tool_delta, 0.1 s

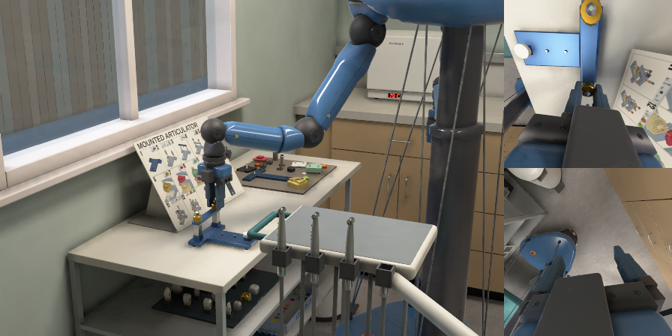R 771 680 2658, 0 100 0, 82 0 57, 94. L -115 672 1859, 1 100 0, -83 0 56, 24. Base. Camera 1563, 0 29 96, 100 1 0

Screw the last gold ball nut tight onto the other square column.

R500500500 L500501500500501550476 B500500500
